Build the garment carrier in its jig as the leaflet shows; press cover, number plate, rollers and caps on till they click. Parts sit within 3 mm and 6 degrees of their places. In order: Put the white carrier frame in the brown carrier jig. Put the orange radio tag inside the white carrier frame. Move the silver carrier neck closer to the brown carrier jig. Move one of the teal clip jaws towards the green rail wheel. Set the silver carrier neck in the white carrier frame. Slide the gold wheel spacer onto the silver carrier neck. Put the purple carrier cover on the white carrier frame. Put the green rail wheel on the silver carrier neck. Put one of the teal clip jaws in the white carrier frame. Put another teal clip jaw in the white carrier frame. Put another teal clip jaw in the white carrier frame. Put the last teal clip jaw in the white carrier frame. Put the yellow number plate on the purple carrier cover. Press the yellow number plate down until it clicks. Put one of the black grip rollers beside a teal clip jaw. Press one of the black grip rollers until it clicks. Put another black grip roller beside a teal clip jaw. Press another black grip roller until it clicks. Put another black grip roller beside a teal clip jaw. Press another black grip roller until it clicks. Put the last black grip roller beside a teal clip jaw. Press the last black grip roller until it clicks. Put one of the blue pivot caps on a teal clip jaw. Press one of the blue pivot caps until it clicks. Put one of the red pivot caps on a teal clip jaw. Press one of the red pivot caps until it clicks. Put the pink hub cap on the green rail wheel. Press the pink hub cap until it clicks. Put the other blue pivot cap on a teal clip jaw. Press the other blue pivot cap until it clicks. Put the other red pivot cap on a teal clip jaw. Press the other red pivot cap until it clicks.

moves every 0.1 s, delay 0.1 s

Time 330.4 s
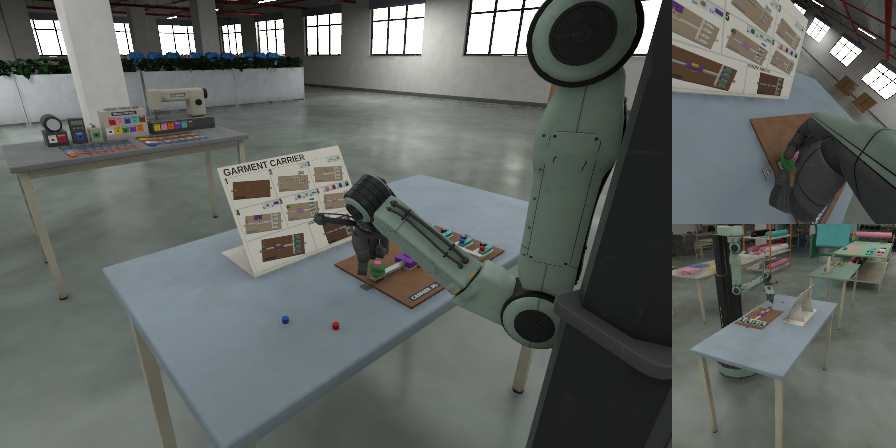C524 R513622455501600504521496598010t522536628i523578630m508552589r487548579e581601385

R450511468500486501500
R450509467499485501500
R449507467499485501500
R448506468499485501500
R451507469499486501500
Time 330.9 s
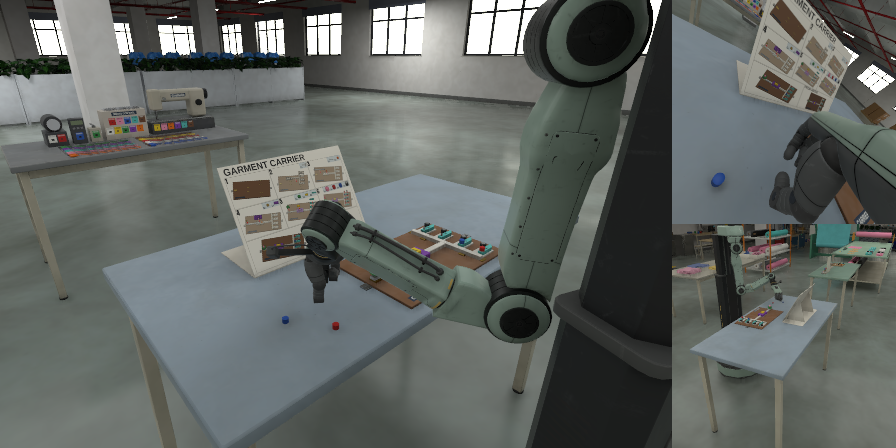C524 R486627437500600505494495600011t522535629i523578631m508552590r487548580e573601389

R464511476499490501500
R478515486499494501500
R490510494499497501500
R498503499
hold
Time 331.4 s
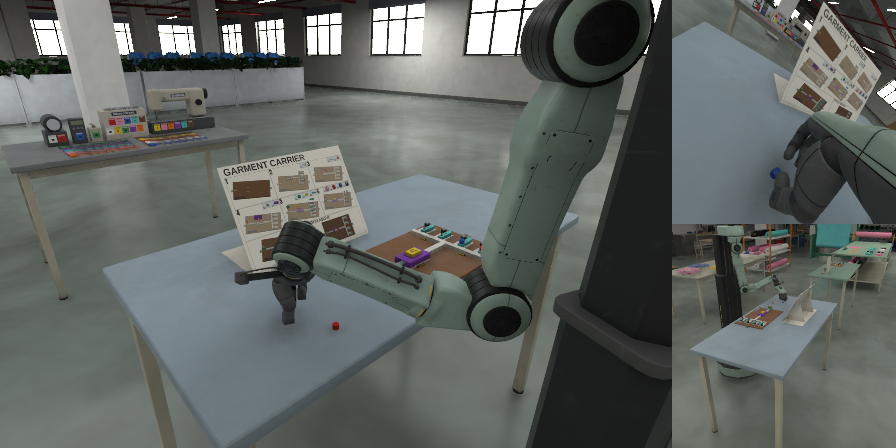C524 R471633428500600504481496598011t522535629i523578631m508552590r487548580e564600389

hold
R499507500
R499514499
R500514499
R501510500
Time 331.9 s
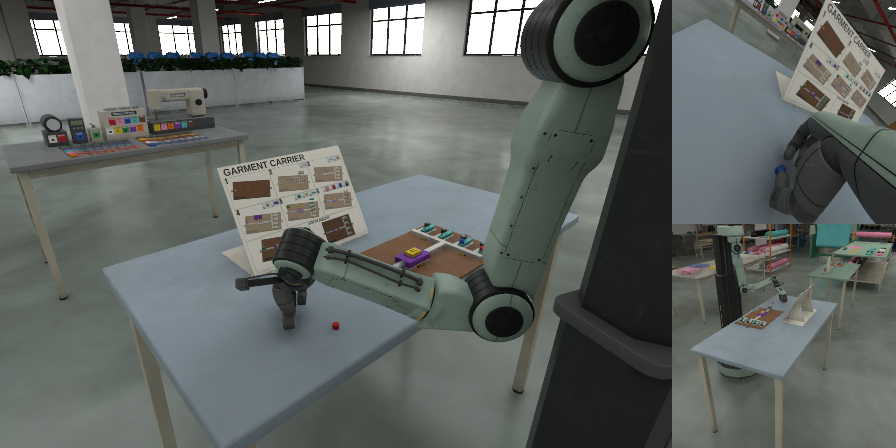C524 R471637428499600504481496598011t522535629i523578631m508552590r487548580e565600389

R501505500
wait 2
Rt500502500i500498500
Rt501505500i501495500
R500501500500499500500i501495500
Rt500503500i500495500
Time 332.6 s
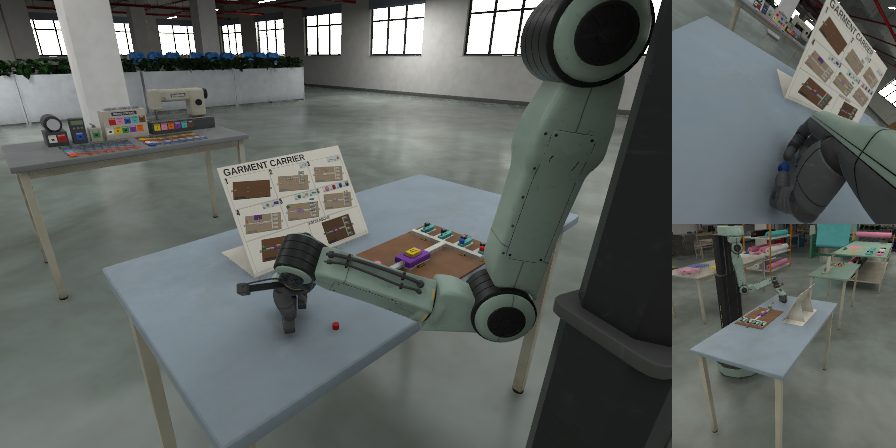C524 R471638428499600504481496598008t522537629i523576631m508552590r487548580e566600389

R500500500i501495500
Rt500501500i501495500
Rt500498499i500499499m500500499
Rt501501498i500498498m500500497r500500497
R500499500t501503498i500497498m500499496r500500496
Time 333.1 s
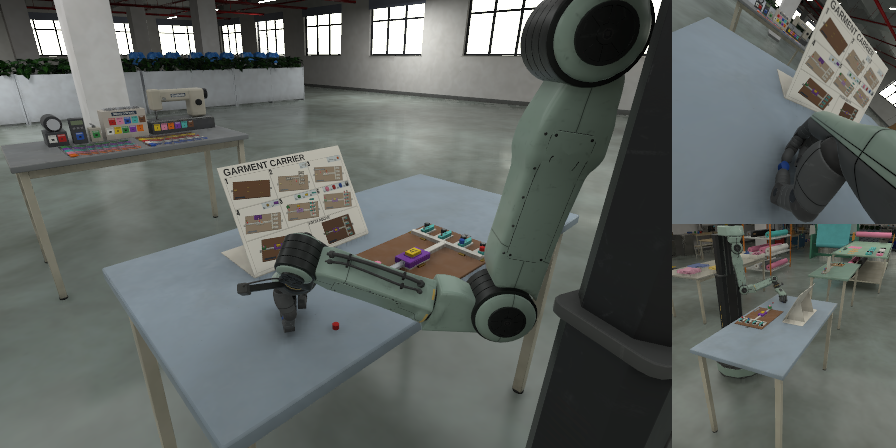C524 R471638428499600504480496598003t522539629i525570631m508552590r487548580e566600389

R502487503m500500496
R505476509t500505499i501496499m500500496r500500496
R516475526i501496499m500500496
R526479542m500500496r500500497
R533487549500499500500t501505499i501495498m500500496r500501497
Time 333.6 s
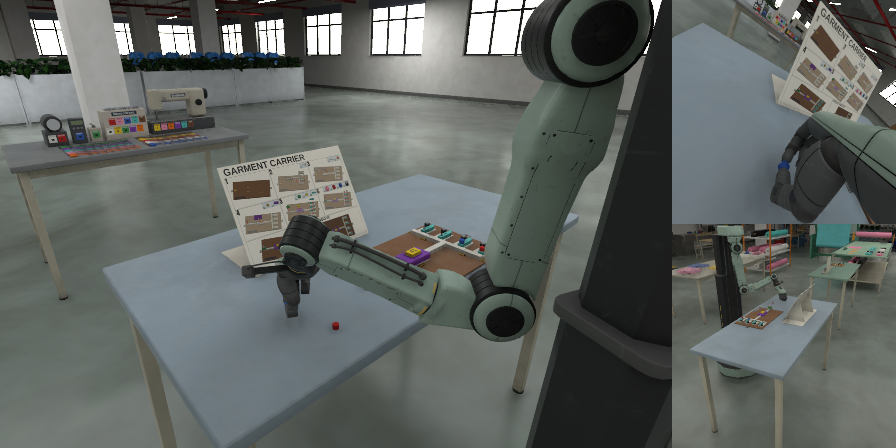C524 R475630433499600504480496598002t522540628i525569630m508552584r487548574e567600390

R535495550m500500496r500501497
R536499548m500500496r500501497
R535499546501499500500
R536499544m500501498r500501498
R537500542
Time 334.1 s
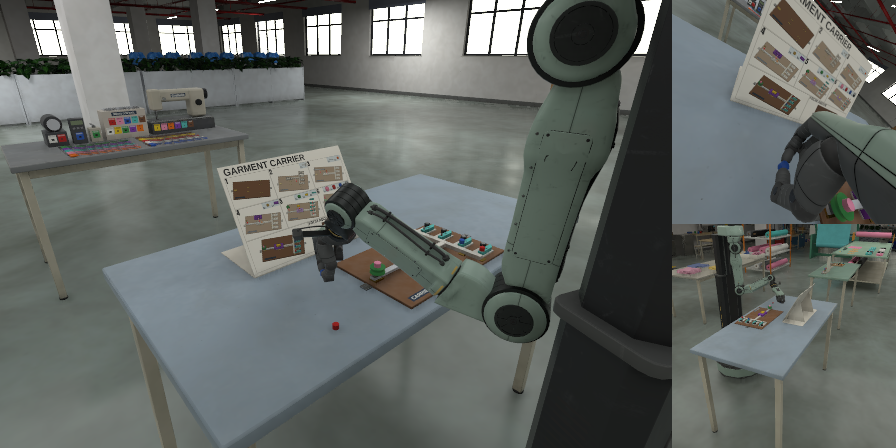C524 R494627460499600503478497597001t523540628i525569631m508552577r487550570e575601389

R538500541
R539500540501499499500m500501499r500502499
R540500539
R541500538
R543500538501499500500
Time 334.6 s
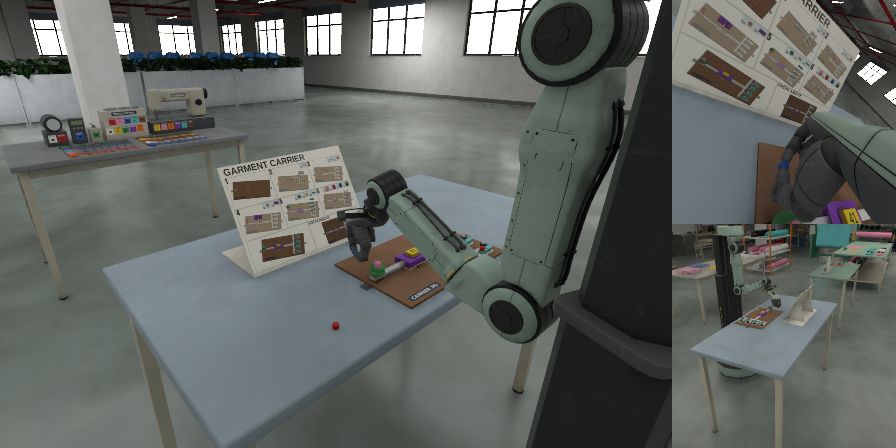C524 R515627483499600503476497597002t523540628i525569631m508554576r487552568e576601389

R545500538
R547501537
R550501536501500499500
R552500535501499499500
R553500534
